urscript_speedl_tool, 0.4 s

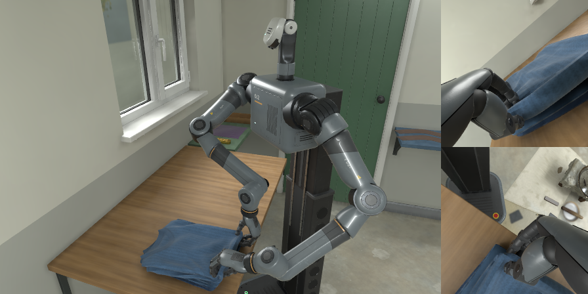R 58 824 963, -59 77 26, 71 64 -31, 13, tips 17 33 123, 25 60 126, 6 63 126, -14 61 121. L -20 825 787, -41 89 18, 82 45 -36, 13, tips 16 -32 123, 25 -62 125, 6 -61 125, -14 -60 121. Base. Camera 895, -1 41 91, 100 3 0

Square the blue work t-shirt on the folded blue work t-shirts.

speedl(in_tool([0.000, 0.000, 0.000, 0.00, 0.00, 0.00]), a=5) # right
rq_move(141) # right
set_thumb([-0.001, -0.012, 0.000]) # right
set_index([0.001, 0.014, -0.001]) # right
set_middle([0.000, 0.003, -0.004]) # right
set_ring([-0.001, 0.009, -0.001]) # right
speedl(in_tool([0.000, 0.000, 0.000, 0.00, 0.00, 0.00]), a=5) # left
rq_move(139) # left
set_thumb([0.001, 0.014, 0.000]) # left
set_index([-0.001, -0.013, -0.001]) # left
set_middle([0.000, -0.011, -0.003]) # left
set_ring([-0.001, -0.017, 0.000]) # left
set_base([0.000, 0.000, 0.000])
